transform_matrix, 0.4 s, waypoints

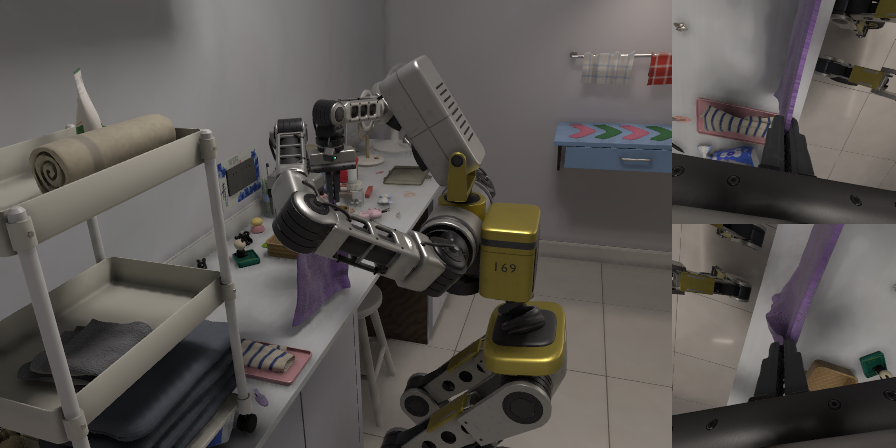R 360 -40 1016, 0 0 -100, 84 54 0, 4. L 363 161 1015, 0 -1 -100, -100 2 0, 3. Base. Camera -159 1219 1492, 35 -86 -37, -93 -36 -6
right matrix: -0.538 0.843 0.002 0.360 0.843 0.538 -0.005 -0.040 -0.005 -0.001 -1.000 1.016; gripper: 0.004
left matrix: -0.016 -1.000 0.002 0.363 -1.000 0.016 -0.006 0.161 0.006 -0.002 -1.000 1.015; gripper: 0.003
base: 0.000 0.000 0.000

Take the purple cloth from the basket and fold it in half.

right matrix: -0.727 0.686 -0.007 0.326 0.687 0.727 -0.013 -0.040 -0.004 -0.014 -1.000 1.015; gripper: 0.006
left matrix: -0.018 -1.000 -0.002 0.328 -1.000 0.018 -0.008 0.161 0.008 0.002 -1.000 1.015; gripper: 0.000
